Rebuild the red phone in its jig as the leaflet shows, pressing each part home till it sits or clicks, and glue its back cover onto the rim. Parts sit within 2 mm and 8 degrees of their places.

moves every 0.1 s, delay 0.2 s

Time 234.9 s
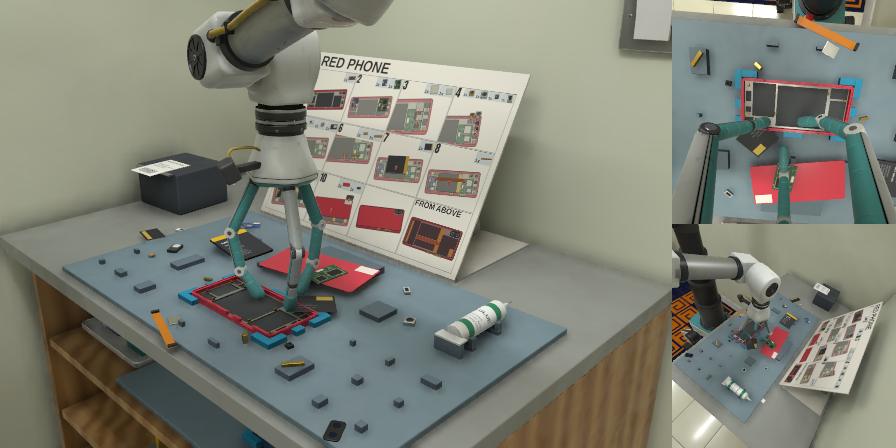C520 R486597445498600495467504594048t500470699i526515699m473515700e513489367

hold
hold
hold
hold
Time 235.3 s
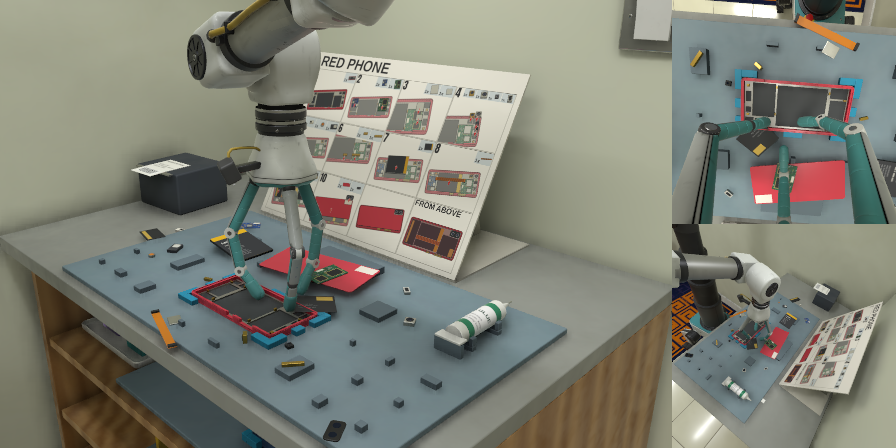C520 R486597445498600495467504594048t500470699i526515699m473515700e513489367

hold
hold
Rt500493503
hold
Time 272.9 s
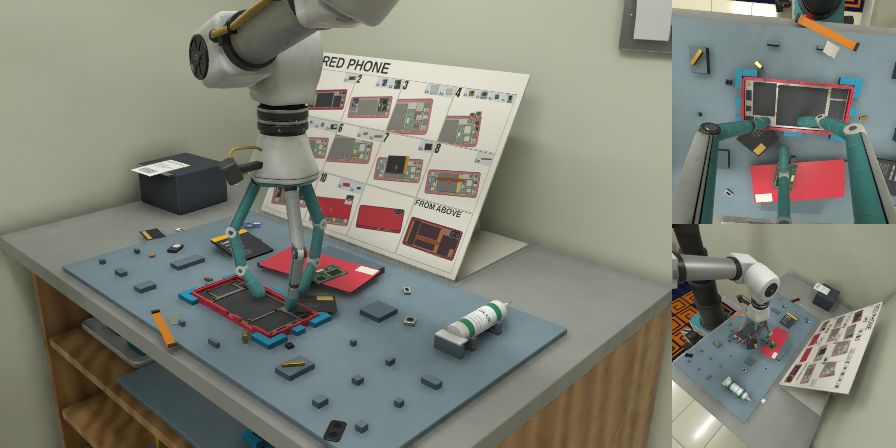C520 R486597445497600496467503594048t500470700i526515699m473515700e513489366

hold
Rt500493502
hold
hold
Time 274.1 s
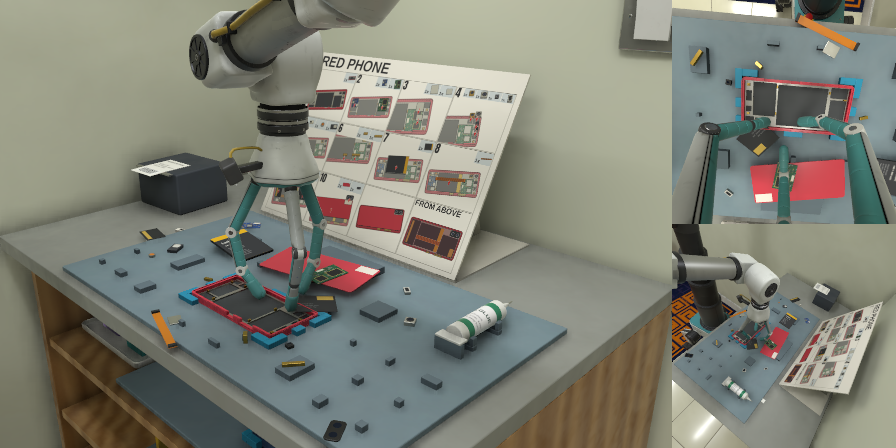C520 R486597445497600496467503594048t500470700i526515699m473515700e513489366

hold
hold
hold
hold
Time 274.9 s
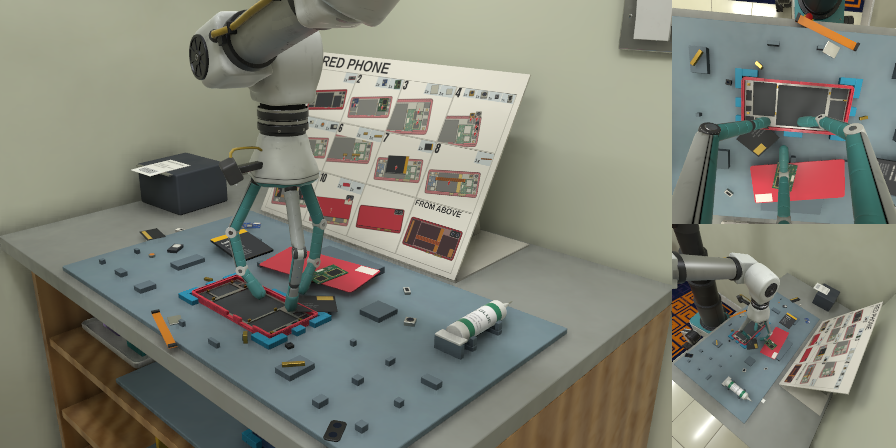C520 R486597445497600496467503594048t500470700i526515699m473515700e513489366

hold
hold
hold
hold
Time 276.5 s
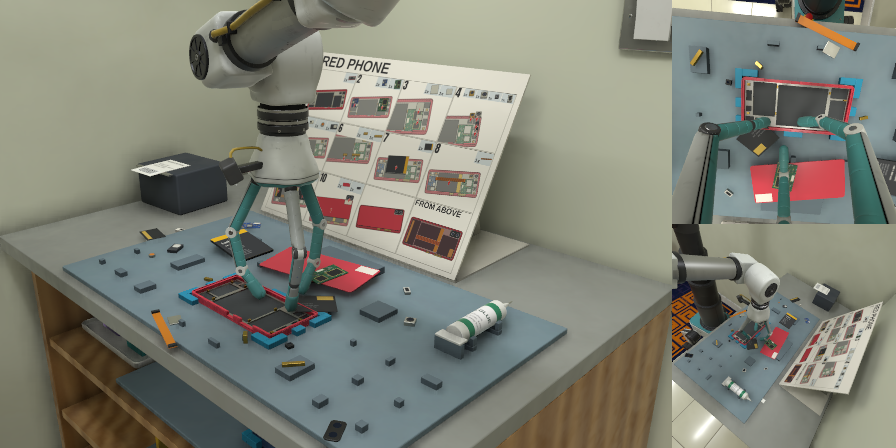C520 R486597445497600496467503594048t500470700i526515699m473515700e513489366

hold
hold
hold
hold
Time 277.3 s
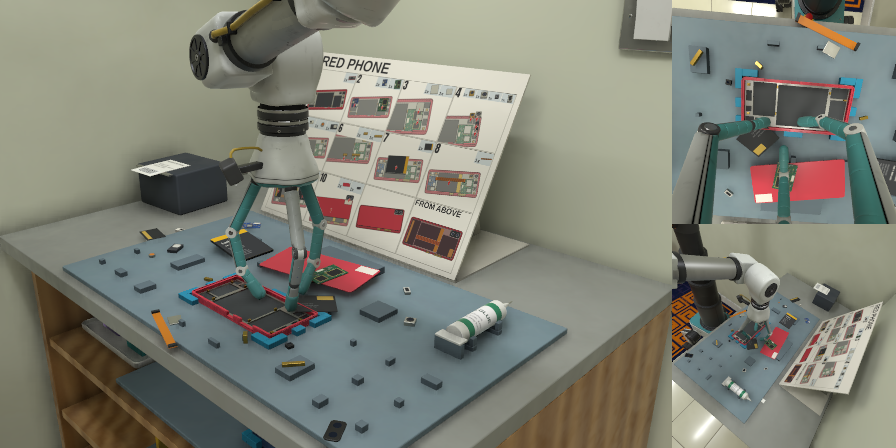C520 R486597445497600496467503594048t500470699i526515699m473515700e513489366

hold
hold
hold
Rt500493503
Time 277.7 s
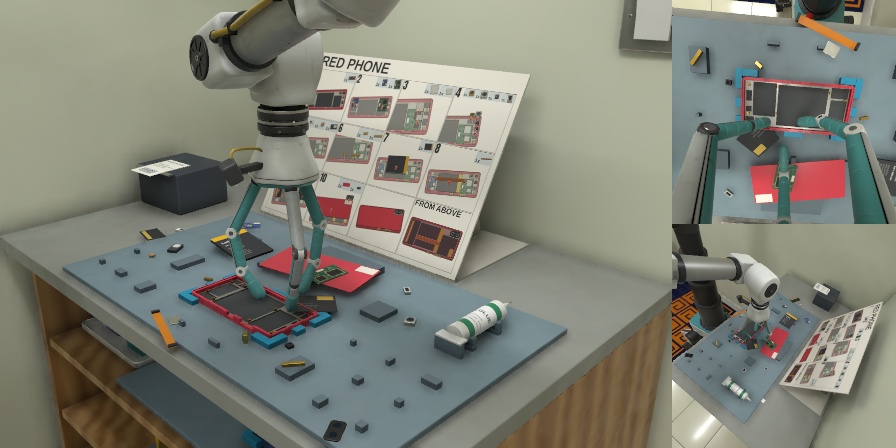C520 R486597445497600496467503594048t500470699i526515699m473515700e513489366

hold
hold
hold
hold
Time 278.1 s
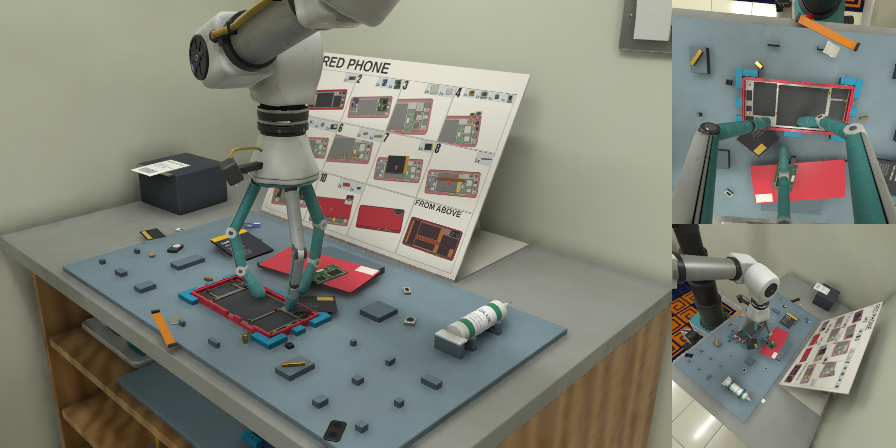C520 R486597445497600496467503594048t500470699i526515699m473515700e513489366

hold
hold
Rt500492503
hold
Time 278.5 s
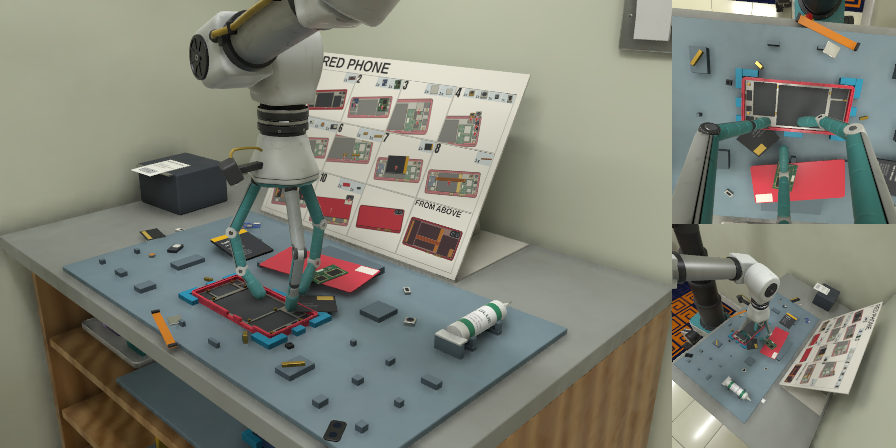C520 R486597445497600496467503594048t500470699i526515699m473515700e513489366

hold
hold
hold
hold
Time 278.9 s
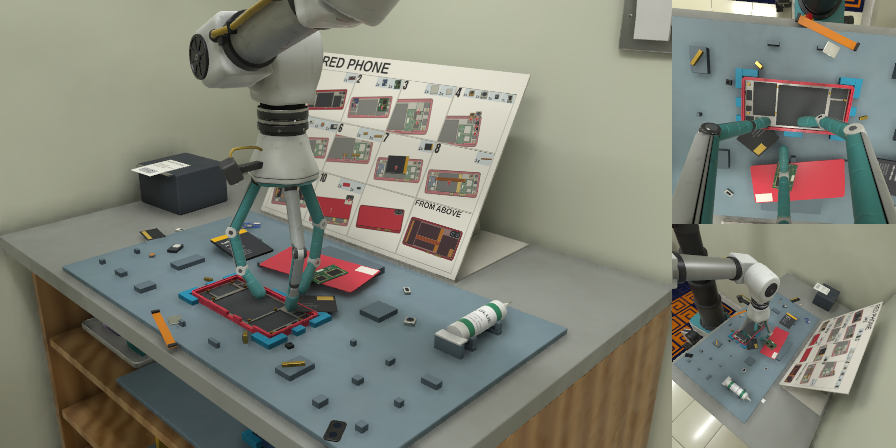C520 R486597445497600496467503594048t500470700i526515699m473515700e513489366

hold
hold
Rt500492502
hold
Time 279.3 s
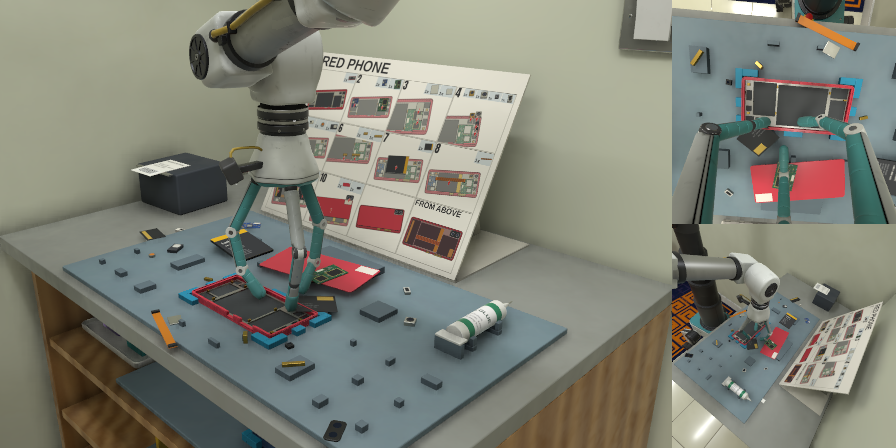C520 R486597445498600496467503594048t500470700i526515699m473515700e513489366

hold
Rt500493502
hold
hold
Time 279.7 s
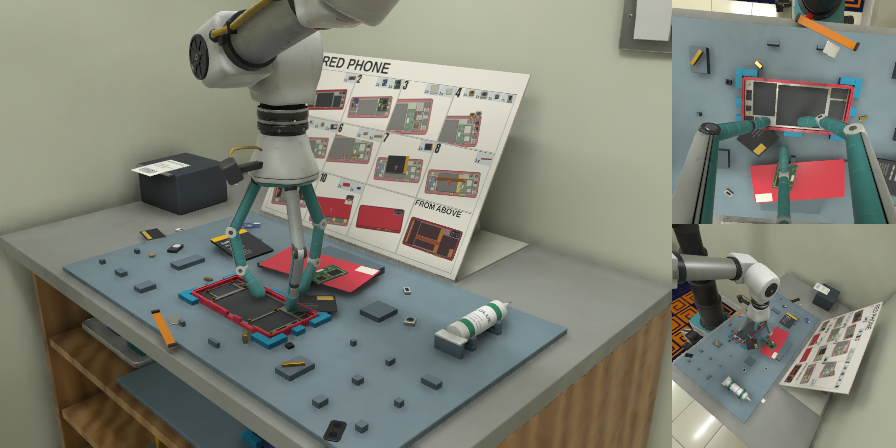C520 R486597445497600496467503594048t500470700i526515699m473515700e513489366

hold
hold
hold
hold
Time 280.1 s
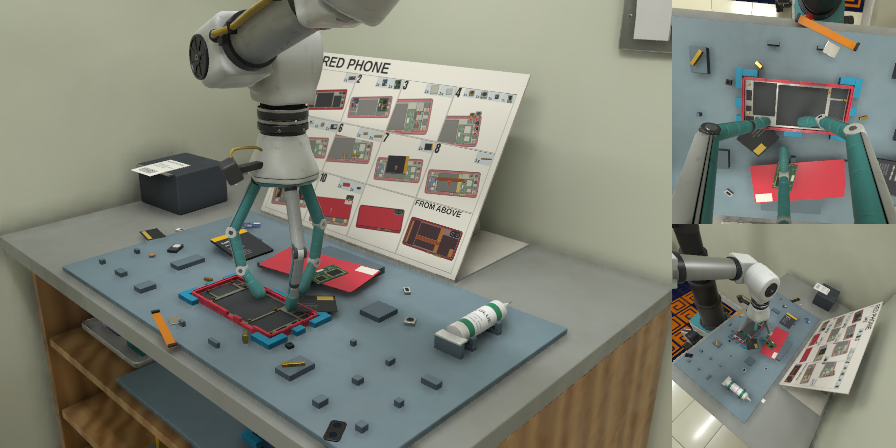C520 R486597445497600496467503594048t500470700i526515699m473515700e513489366

Rt500493501
hold
hold
hold
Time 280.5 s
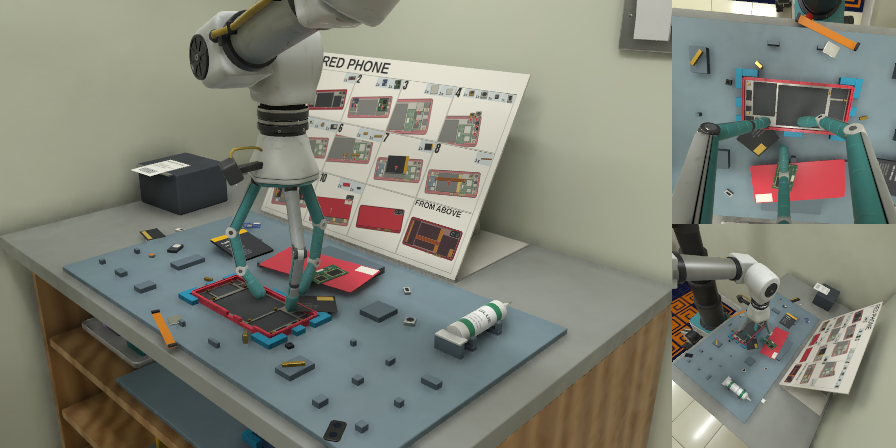C520 R486597445497600496467503594048t500470699i526515699m473515700e513489366

Rt500493503
hold
hold
hold
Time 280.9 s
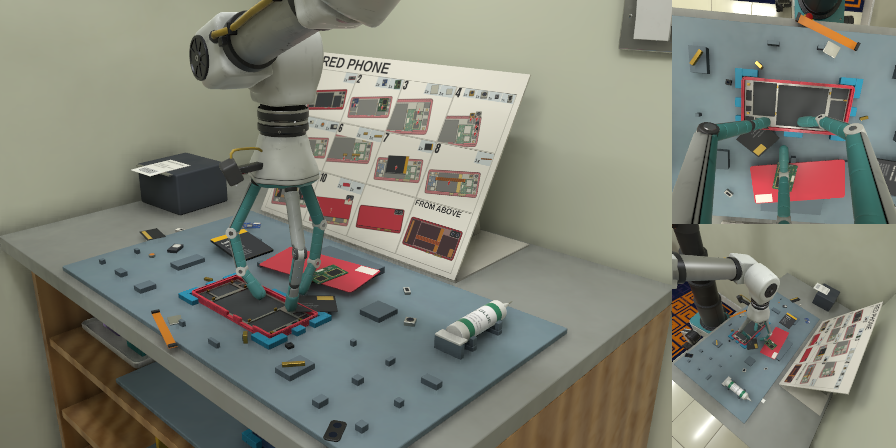C520 R486597445497600496467503594048t500470699i526515699m473515700e513489366

hold
hold
hold
hold
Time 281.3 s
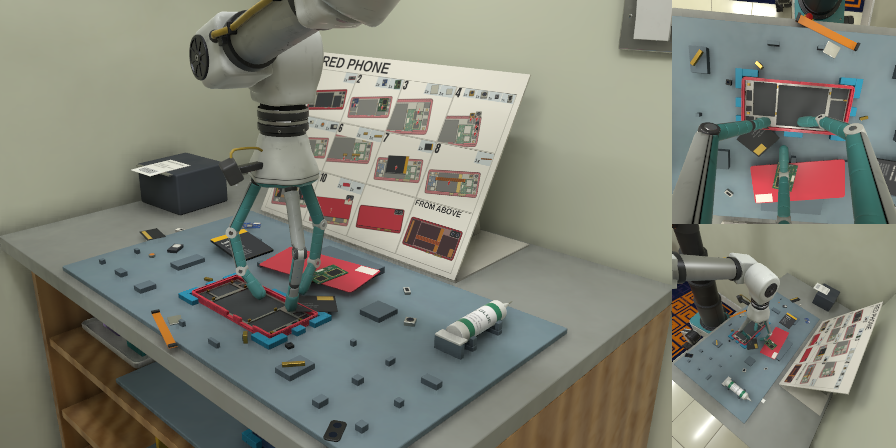C520 R486597445497600496467503594048t500470699i526515699m473515700e513489366

hold
hold
hold
hold
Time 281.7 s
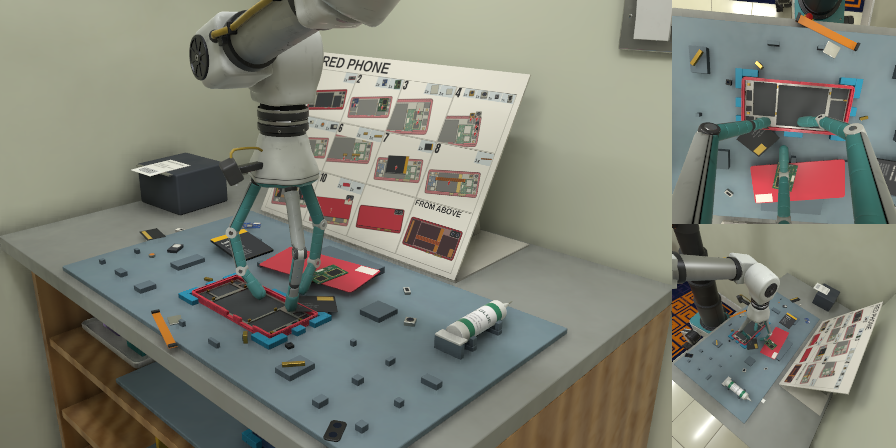C520 R486597445497600496467503594048t500470699i526515699m473515700e513489366

Rt500492503
hold
hold
hold
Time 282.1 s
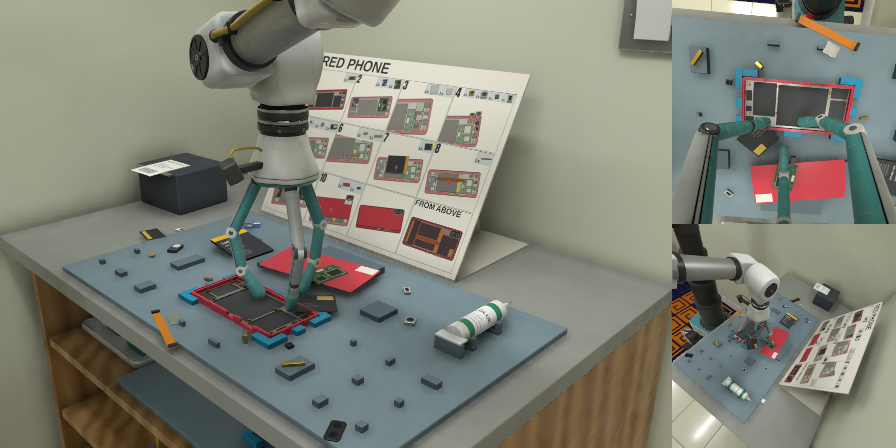C520 R486597445497600496467503594048t500470700i526515699m473515700e513489366

hold
hold
hold
hold
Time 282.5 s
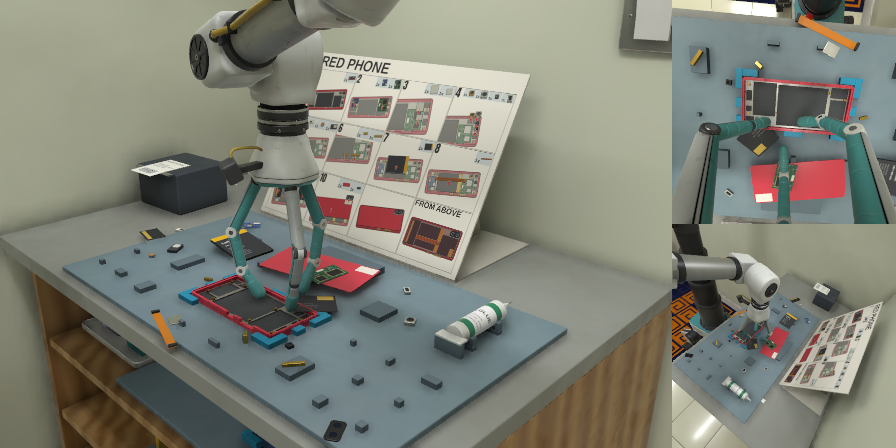C520 R486597445497600496467503594048t500470700i526515699m473515700e513489366

hold
hold
hold
hold
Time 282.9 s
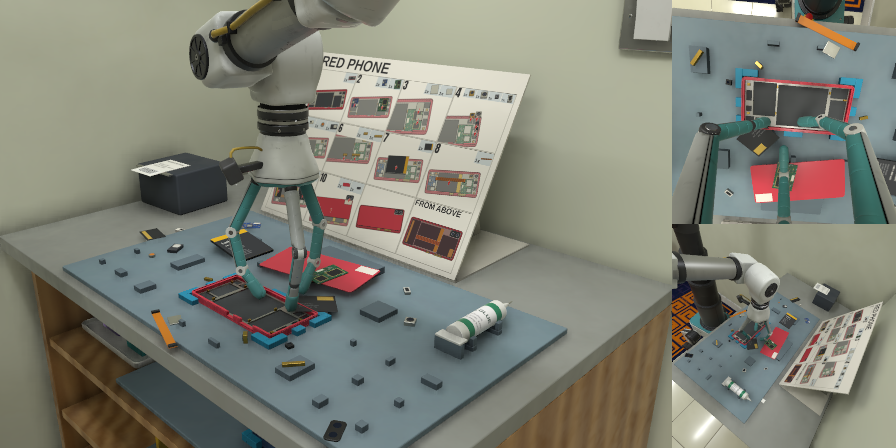C520 R486597445497600496467503594048t500470700i526515699m473515700e513489366

hold
hold
hold
hold
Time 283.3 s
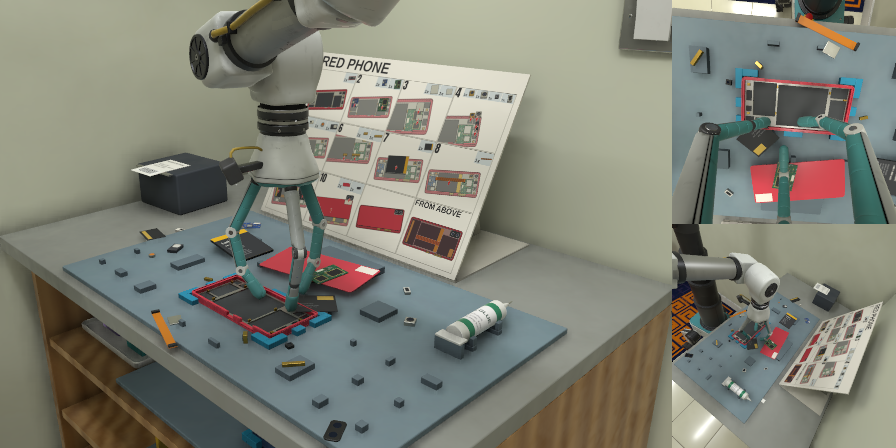C520 R486597445497600496467503594048t500470700i526515699m473515700e513489366

hold
Rt500493502
hold
hold
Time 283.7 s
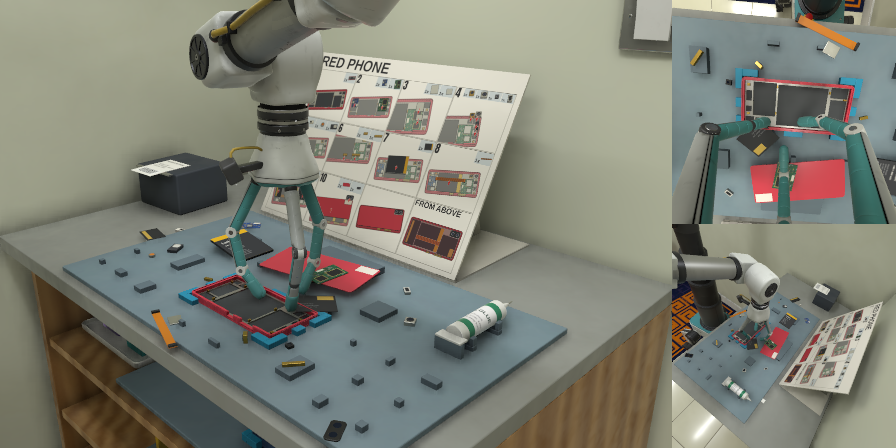C520 R486597445497600496467503594048t500470700i526515699m473515700e513489366

hold
hold
hold
hold
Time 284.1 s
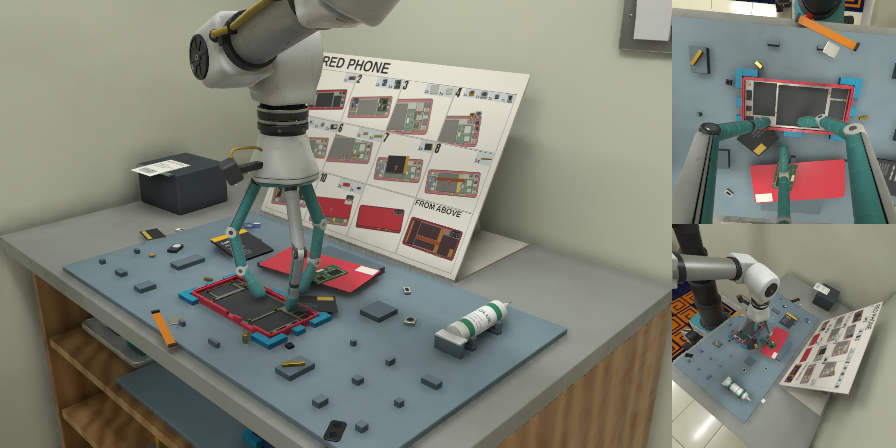C520 R486597445497600496467503594048t500470700i526515699m473515700e513489366

hold
hold
hold
hold
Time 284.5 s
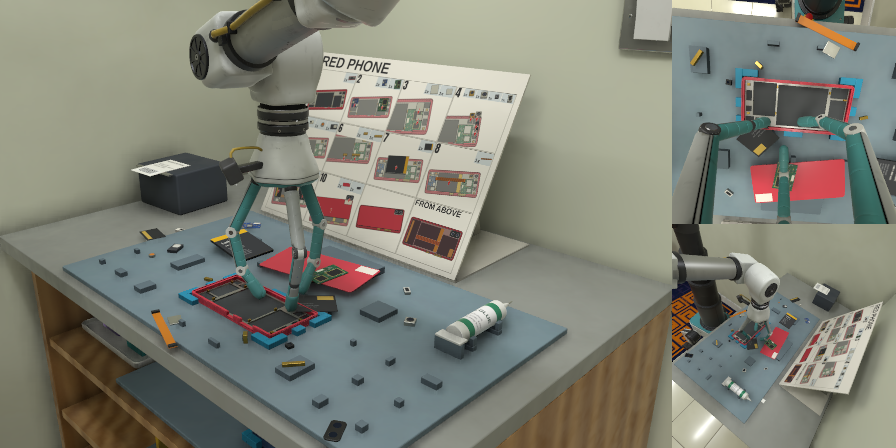C520 R486597445497600496467503594048t500470700i526515699m473515700e513489366

hold
hold
hold
hold
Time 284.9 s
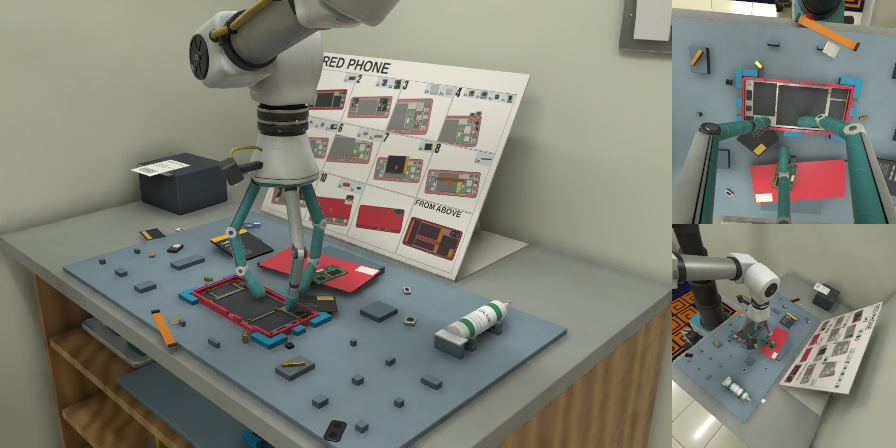C520 R486597445497600496467503594048t500470700i526515699m473515700e513489366

Rt500493501
hold
hold
hold
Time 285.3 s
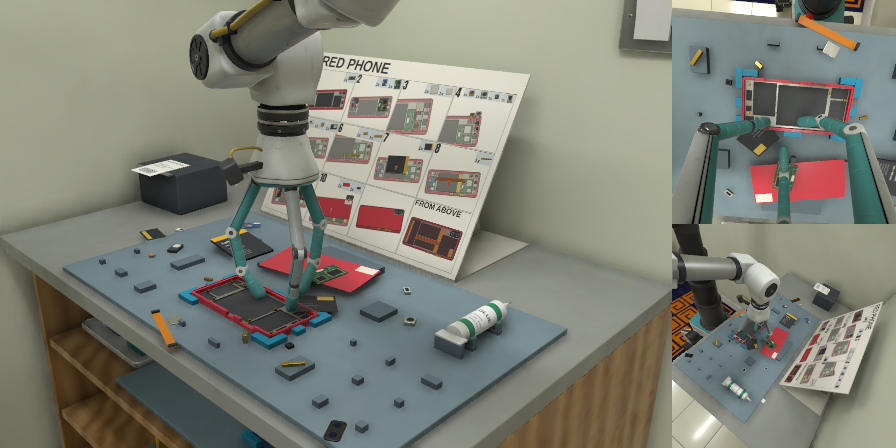C520 R486597445497600496467503594048t500470699i526515699m473515700e513489366

Rt500493503
hold
hold
hold
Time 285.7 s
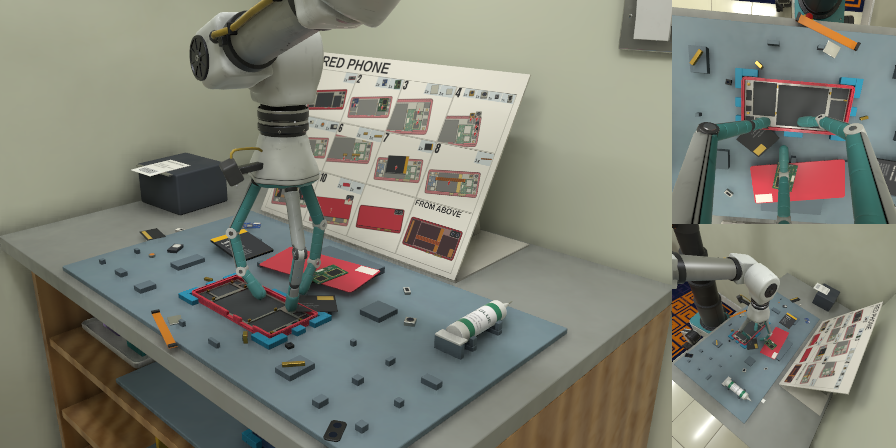C520 R486597445497600496467503594048t500470699i526515699m473515700e513489366

hold
hold
hold
hold
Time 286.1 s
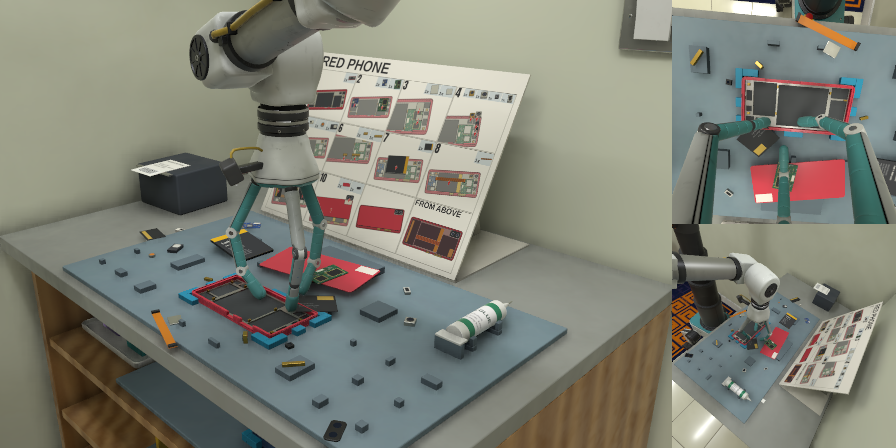C520 R486597445497600496467503594048t500470699i526515699m473515700e513489366

hold
hold
hold
hold
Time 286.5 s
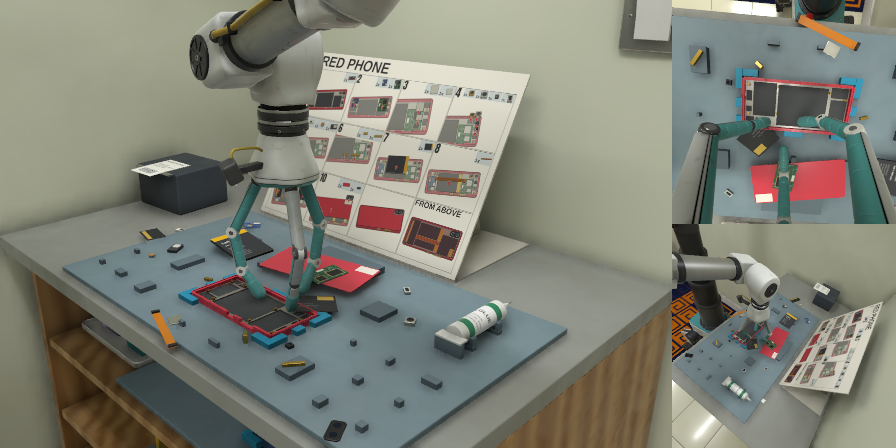C520 R486597445497600496467503594048t500470699i526515699m473515700e513489366

hold
Rt500492503
hold
hold
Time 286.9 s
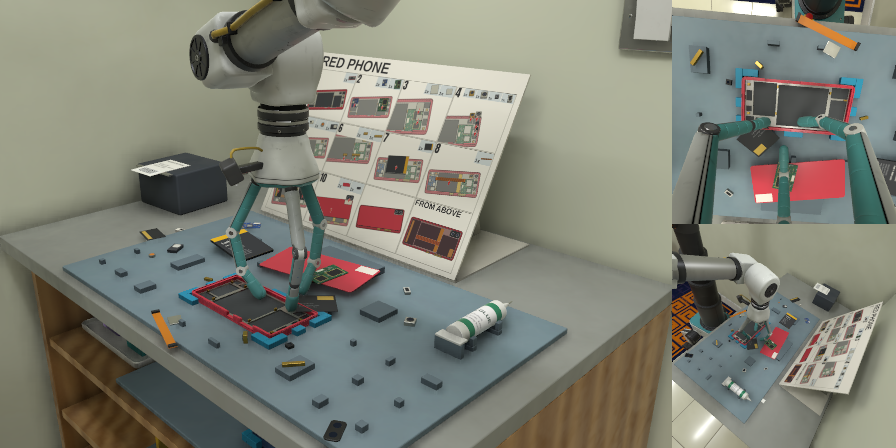C520 R486597445497600496467503594048t500470699i526515699m473515700e513489366

hold
hold
hold
hold
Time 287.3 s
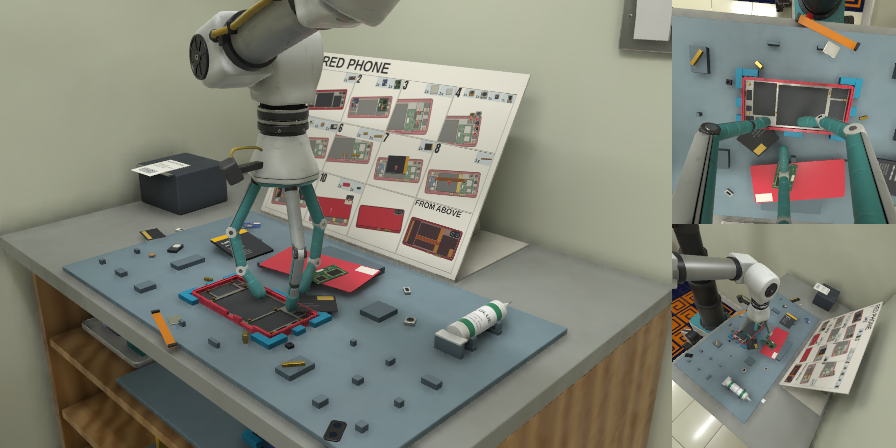C520 R486597445498600496467503594048t500470700i526515699m473515700e513489366

hold
hold
hold
Rt500493502
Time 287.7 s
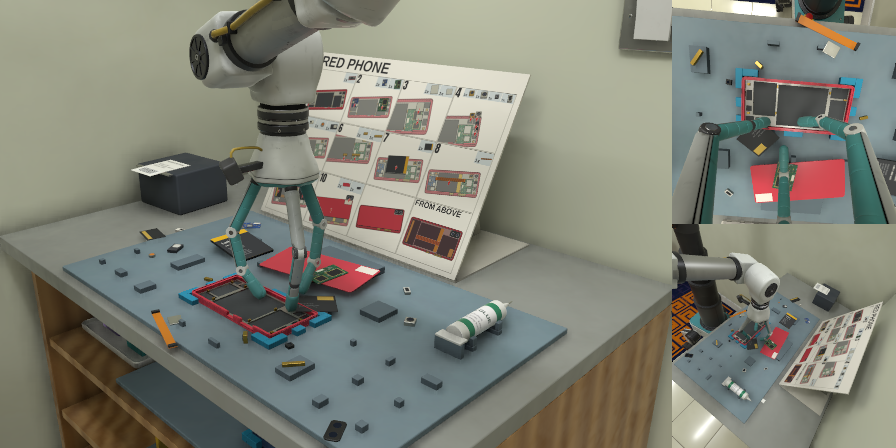C520 R486597445498600496467503594048t500470700i526515699m473515700e513489366

hold
hold
hold
hold
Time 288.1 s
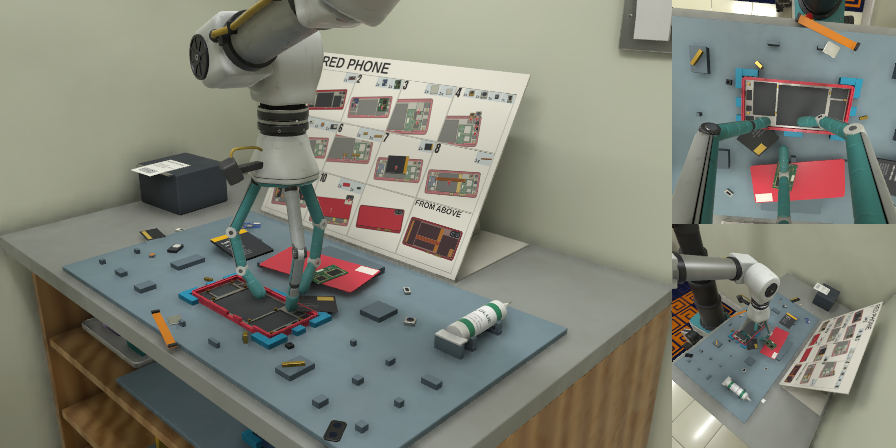C520 R486597445498600496467503594048t500470700i526515699m473515700e513489366

hold
hold
hold
hold
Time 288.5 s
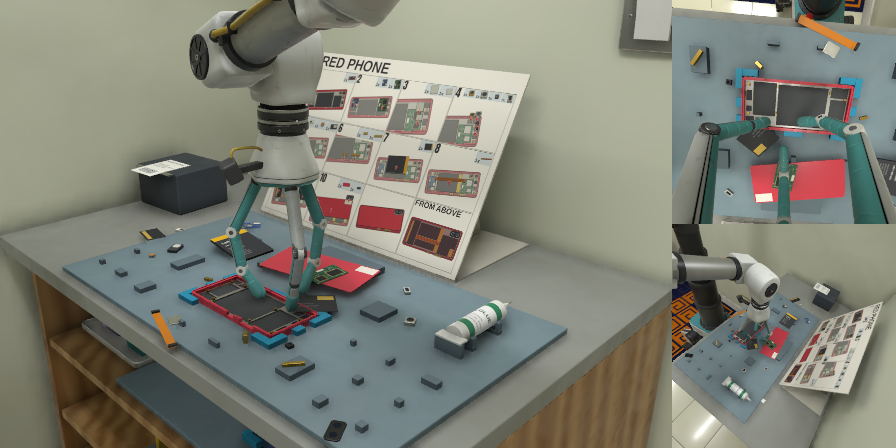C520 R486597445498600496467503594048t500470700i526515699m473515700e513489366

hold
hold
hold
hold
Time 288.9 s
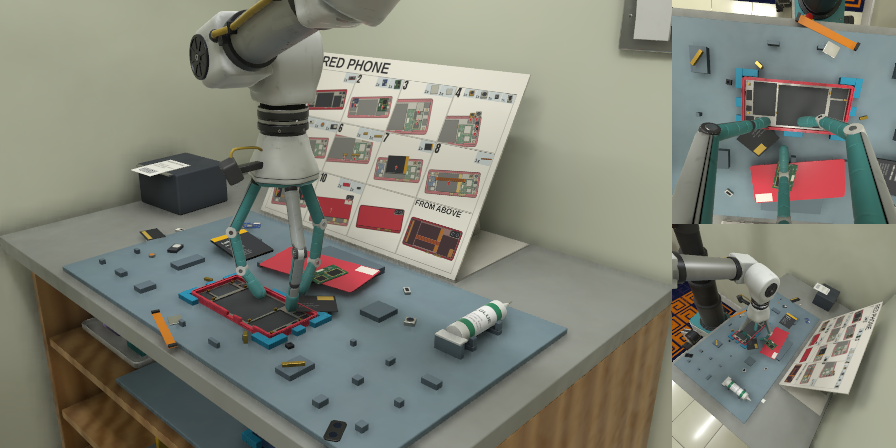C520 R486597445498600496467503594048t500470700i526515699m473515700e513489366

hold
hold
hold
hold
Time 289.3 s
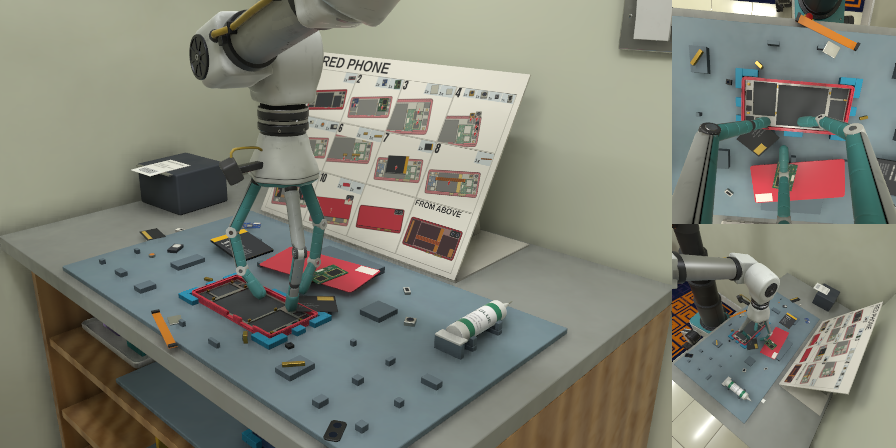C520 R486597445498600496467503594048t500470700i526515699m473515700e513489366

hold
hold
hold
hold
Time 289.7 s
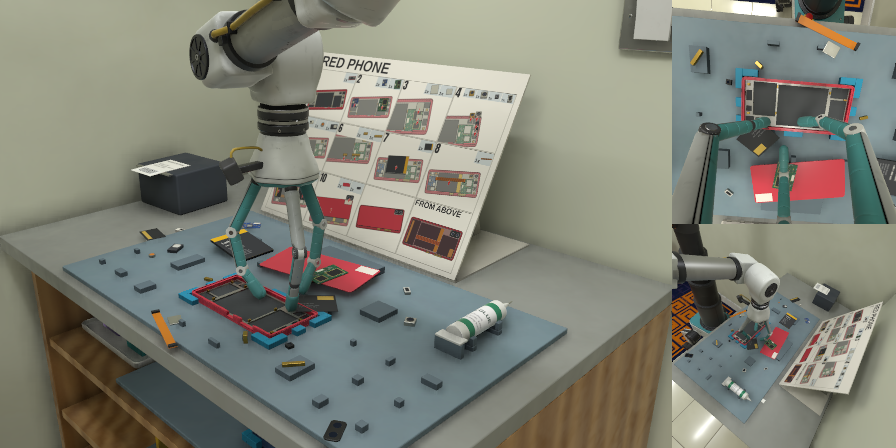C520 R486597445498600496467503594048t500470700i526515699m473515700e513489366

hold
hold
hold
hold
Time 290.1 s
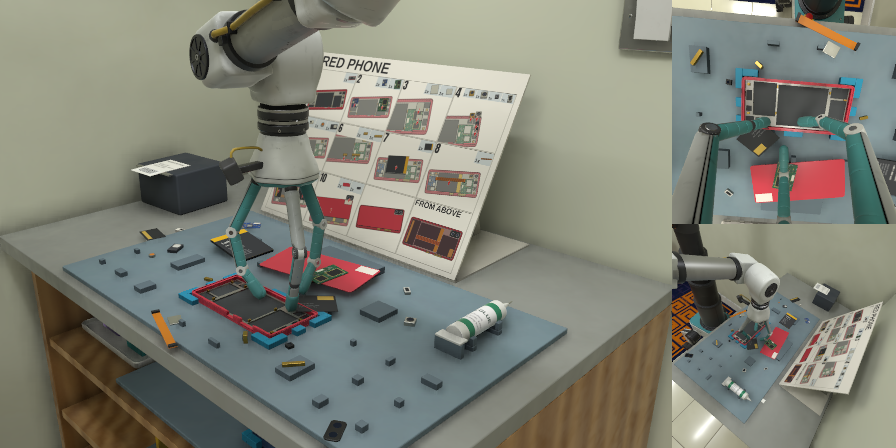C520 R486597445498600496467503594048t500470700i526515699m473515700e513489366

hold
hold
hold
hold
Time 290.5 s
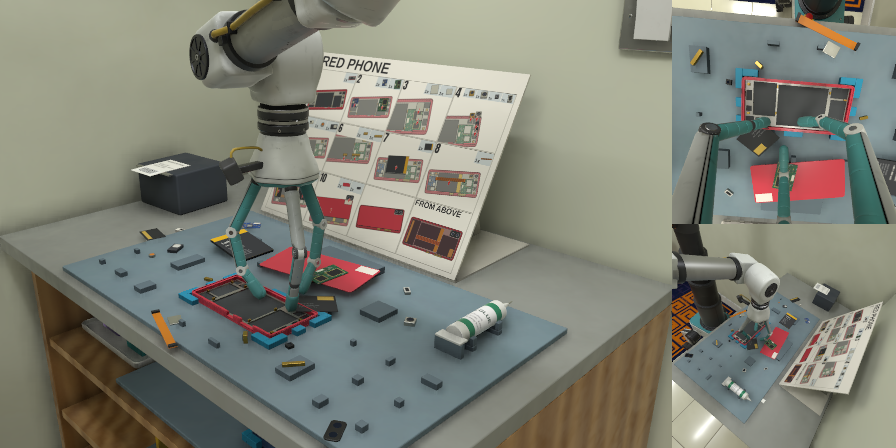C520 R486597445498600496467503594048t500470700i526515699m473515700e513489366

hold
hold
hold
Rt500493501
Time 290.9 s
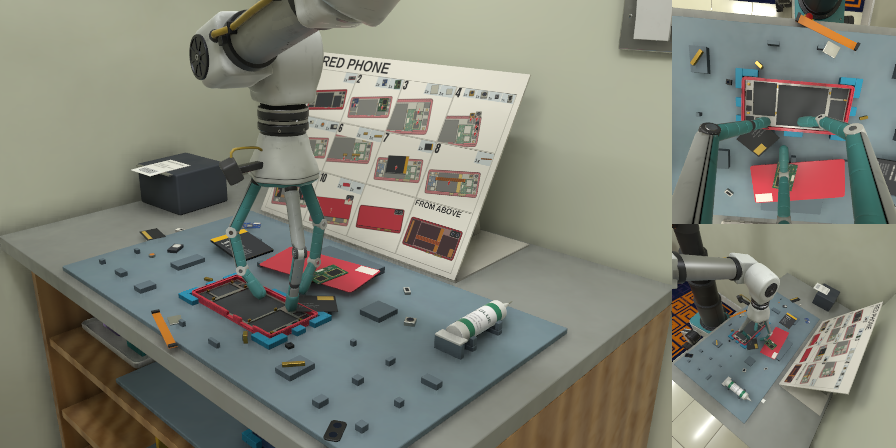C520 R486597445498600496467503594048t500470700i526515699m473515700e513489366

hold
hold
hold
Rt500493503
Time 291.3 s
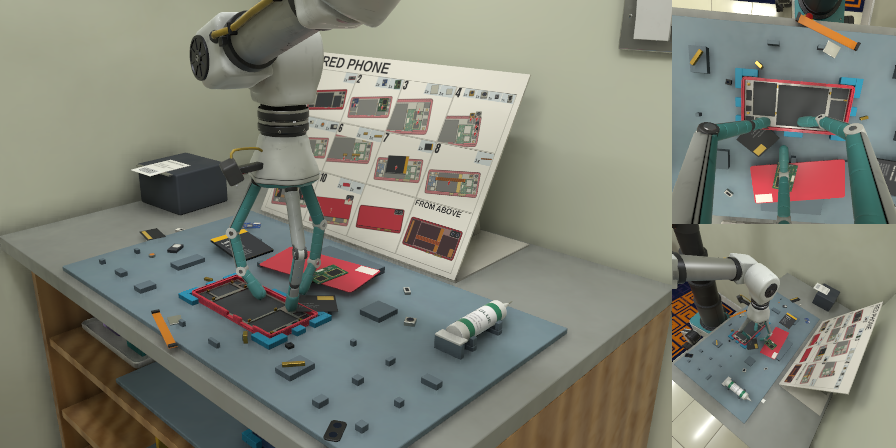C520 R486597445497600496467503594048t500470699i526515699m473515700e513489366

hold
hold
Rt500493503
hold
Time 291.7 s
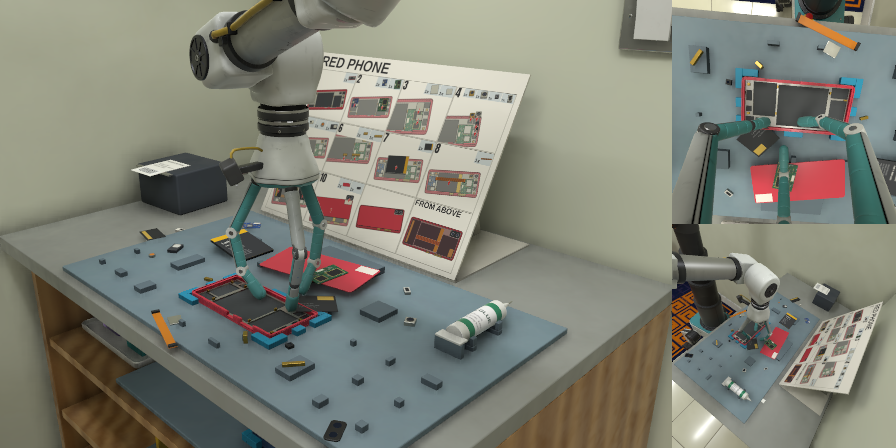C520 R486597445497600496467503594048t500470699i526515699m473515700e513489366

hold
hold
hold
hold
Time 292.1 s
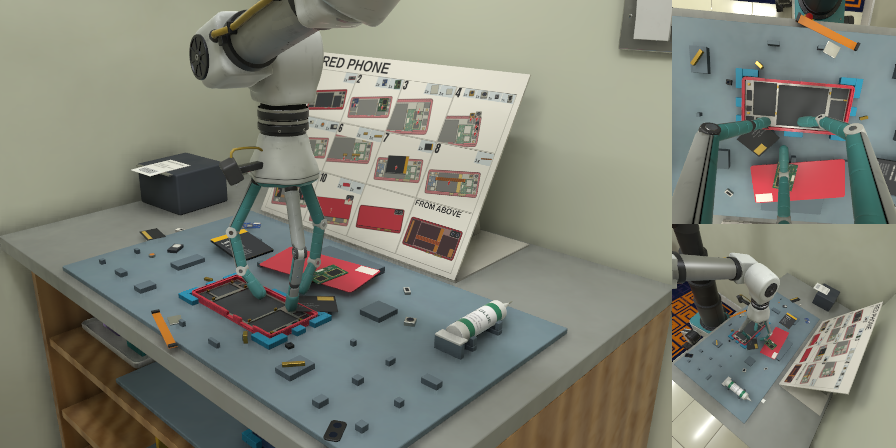C520 R486597445498600496467503594048t500470700i526515699m473515700e513489366

hold
Rt500493502
hold
hold
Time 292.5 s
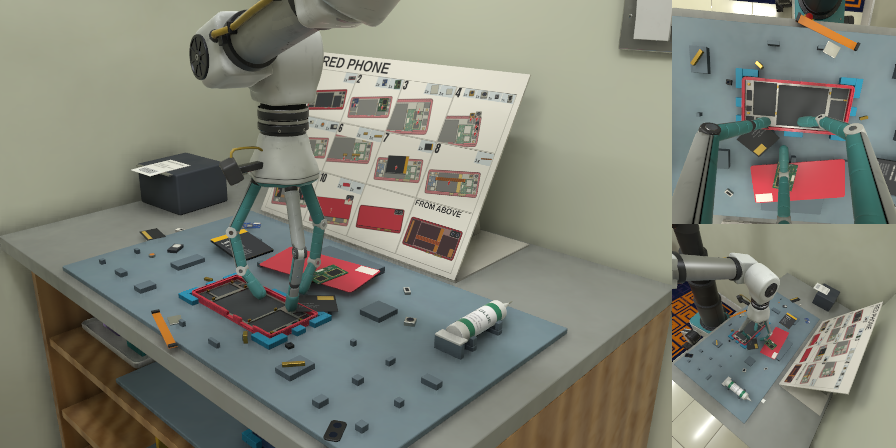C520 R486597445498600496467503594048t500470700i526515699m473515700e513489366

hold
hold
hold
hold
